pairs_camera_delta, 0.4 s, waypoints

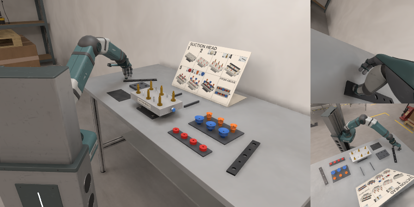R -188 -185 1535, 6 78 62, 22 -61 76, 43, tips 14 18 125, 24 76 125, 6 76 125. Base. Camera 511, -1 -90 -43

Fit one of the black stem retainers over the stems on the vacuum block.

position x=-39 y=+0 z=+7 rotation rx=-0.2 ry=-2.6 rz=-1.2 grip=+2 thumb thumb_x=+2 thumb_y=-2 thumb_z=+0 | base forward=+0 left=+0 turn_left=+0.0
